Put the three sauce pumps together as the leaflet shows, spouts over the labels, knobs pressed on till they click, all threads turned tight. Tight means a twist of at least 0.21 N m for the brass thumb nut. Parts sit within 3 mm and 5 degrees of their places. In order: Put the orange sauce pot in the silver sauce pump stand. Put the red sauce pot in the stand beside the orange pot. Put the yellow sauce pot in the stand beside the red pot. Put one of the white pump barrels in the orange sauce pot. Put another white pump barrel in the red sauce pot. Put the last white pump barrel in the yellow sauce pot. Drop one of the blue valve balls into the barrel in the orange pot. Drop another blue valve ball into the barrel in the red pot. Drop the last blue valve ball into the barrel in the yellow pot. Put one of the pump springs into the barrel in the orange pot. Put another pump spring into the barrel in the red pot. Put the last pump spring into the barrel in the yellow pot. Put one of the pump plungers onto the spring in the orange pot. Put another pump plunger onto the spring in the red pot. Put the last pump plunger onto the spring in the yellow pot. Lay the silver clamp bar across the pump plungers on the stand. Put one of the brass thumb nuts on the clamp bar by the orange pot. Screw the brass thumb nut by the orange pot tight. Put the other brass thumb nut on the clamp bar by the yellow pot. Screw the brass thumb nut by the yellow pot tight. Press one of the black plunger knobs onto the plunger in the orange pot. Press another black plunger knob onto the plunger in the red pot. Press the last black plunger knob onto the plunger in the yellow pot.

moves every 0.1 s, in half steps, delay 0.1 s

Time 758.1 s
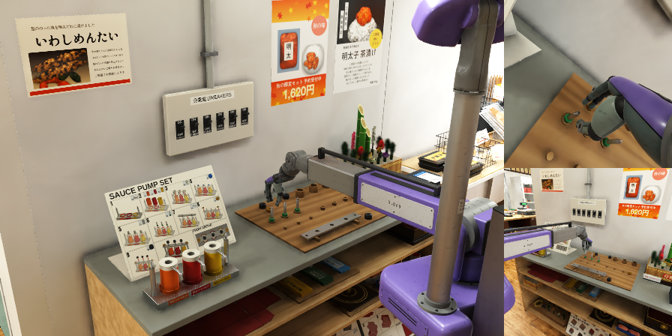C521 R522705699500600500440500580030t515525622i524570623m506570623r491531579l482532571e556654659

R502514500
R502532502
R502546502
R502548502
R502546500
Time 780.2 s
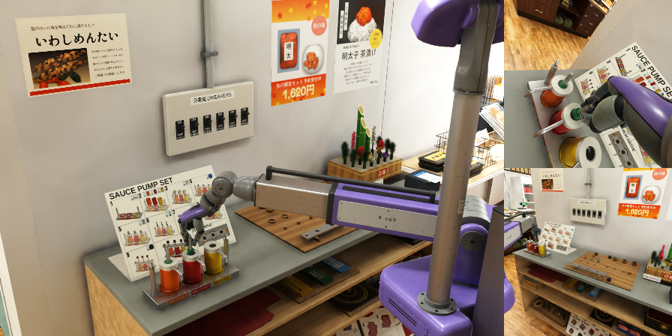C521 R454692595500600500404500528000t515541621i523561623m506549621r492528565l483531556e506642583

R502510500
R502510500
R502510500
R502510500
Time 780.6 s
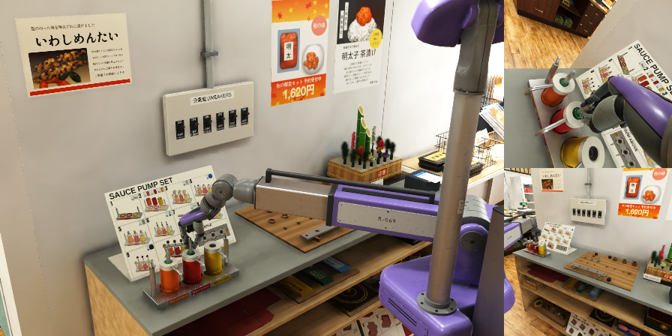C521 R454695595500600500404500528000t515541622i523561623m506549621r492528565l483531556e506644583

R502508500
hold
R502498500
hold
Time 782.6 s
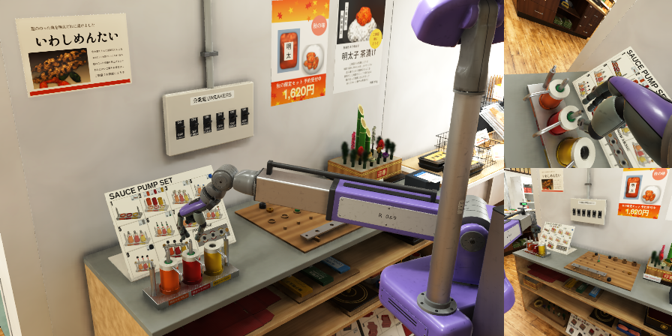C521 R454686595500600500404500528027t514528622i524573623m506566622r492530571l483531562e506638583

Rt501499500i500498500m500502501r500501503
Ri500497500r499501503l500501502
Ri500497500r499501503l500501502
R508494506500502500500i500498500r499501503l500501502
R515486519500504500500l500501502
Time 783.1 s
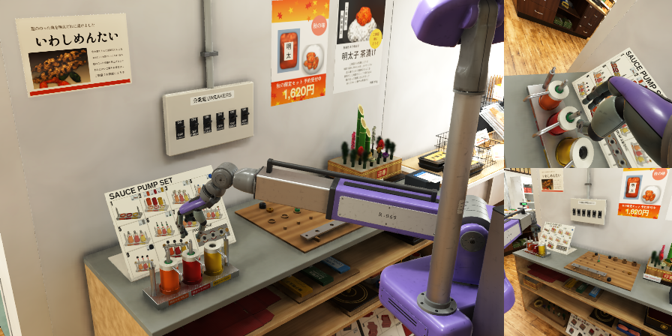C521 R454685595500600500404500528030t515525622i524571623m506570623r491531575l482532566e506637583

R530482538500506500500r500500502l500501502
R547486559500510500500
R562490576500514500500
R569492588500518500500l500500502
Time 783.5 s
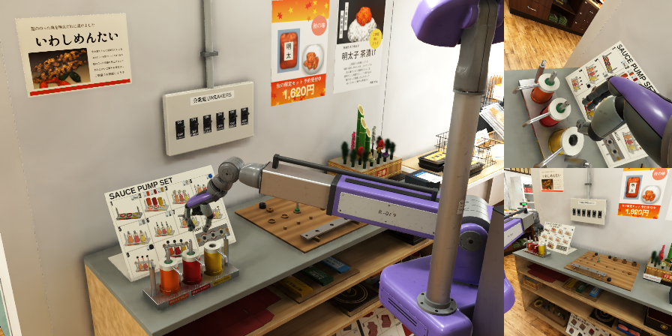C521 R460683603500600500406500533029t515525622i524570623m506570623r491531578l482533569e510635588

R573494594502518500500
R573496594502518500500l500500501
R575496595500518498500l500500501
R575498595500518498500
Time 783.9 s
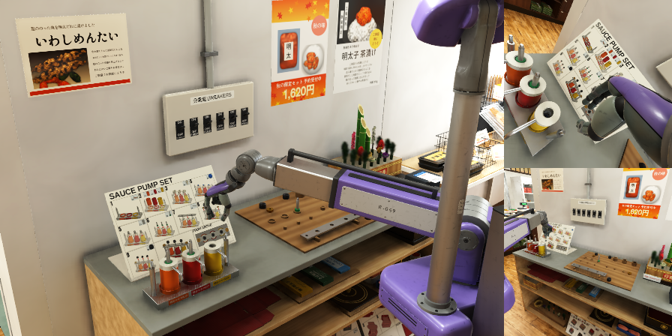C521 R474682622500600500410500544029t515525622i524570623m506570623r491531579l482533570e522634599

R573500594500518500500
R571502594502518500500
R573504594502518500500
R575508595502518498500
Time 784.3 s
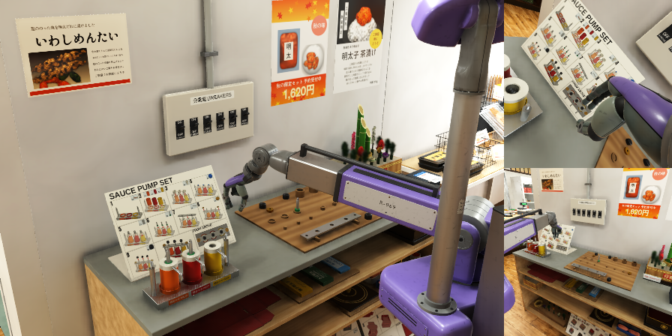C521 R488682641500600500416500555029t515525622i524570623m506570623r491531579l482533570e533634613

R575510593500516500500
R573512592500516500500
R573510592500518500500
R573510594502518498500
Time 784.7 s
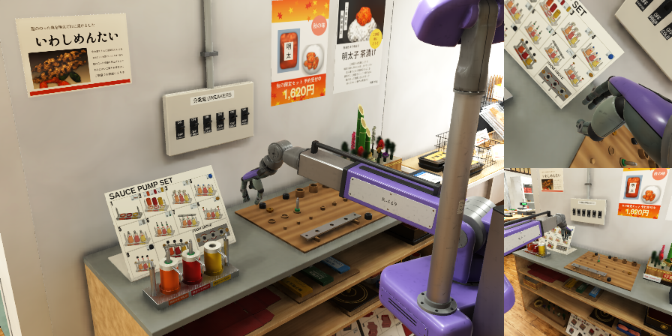C521 R502685659500600499423500564029t515525622i524570623m506570623r491531579l482533570e544636626

R575510595502518498500
R573510592502518500500
R575512595502518500500
R573516592502518500500
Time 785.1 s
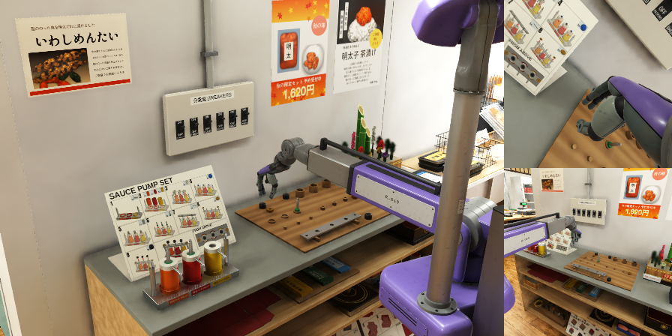C521 R516687678500600500432500573029t515525622i524570623m506570623r491531579l482533570e553638639

R573520592500518500500
R571524590500518500500
R573526592502518500500
R571526588502516498500
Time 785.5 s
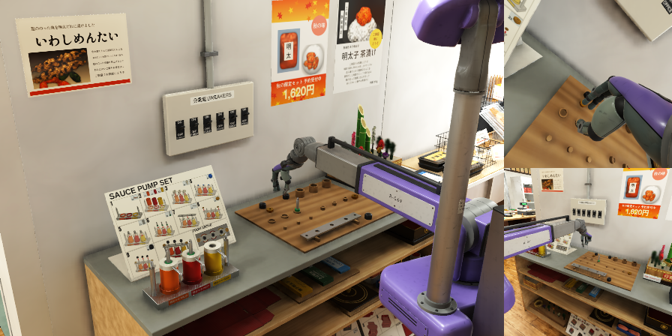C521 R530692696500600499441500581029t515525622i524570623m506570623r491531579l482533570e563642654

R571528588502516498500
R569530586500516500500
R562530578502516500500
R550528563502514500500
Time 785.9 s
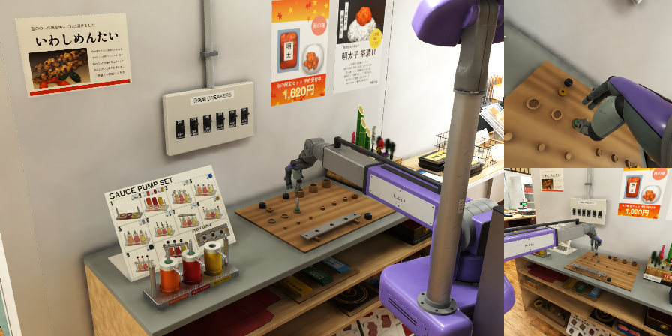C521 R544698714500600499450500587029t515525622i524570623m506570623r491531579l482533570e572647668

R534528540
R519528519500504500500
R508522504
hold
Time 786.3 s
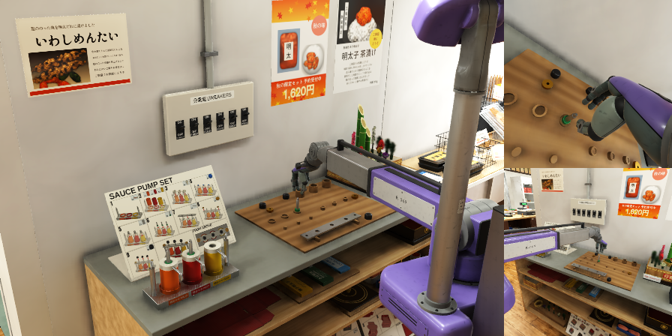C521 R549704721500600500455500589029t515525622i524570623m506570623r491531579l482533570e576652676

R502502498
hold
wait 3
R502514500
R500532500
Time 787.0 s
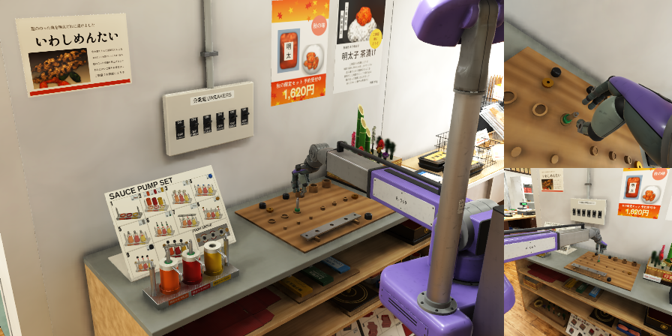C521 R549705721500600500455500589029t515525622i524570623m506570623r491531579l482533570e576654676

R500548500
R500550498
R502546498
R502536498
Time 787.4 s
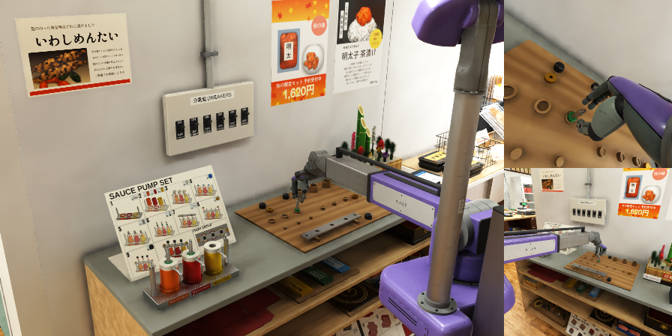C521 R549712722500600500455500589029t515525622i524570623m506570623r491531579l482533570e576661676

R502522498
hold
hold
hold
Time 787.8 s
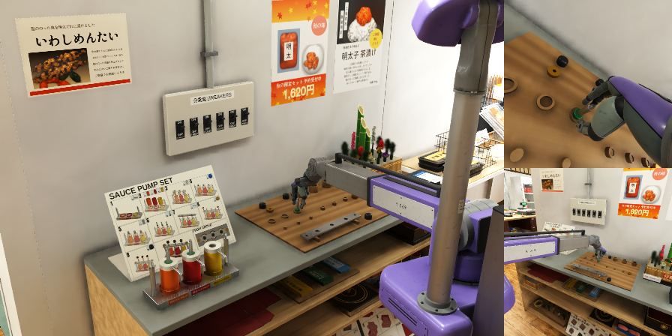C521 R549719722500600500455500589029t515525622i524570623m506570623r491531579l482533570e576666676

hold
Rt500501500i500498500m500497500
Rt500505500i500495500m500494500
Ri500495500m500494500
Rt500504500i500495500m500494500
Rt500504500i500495499m500494499
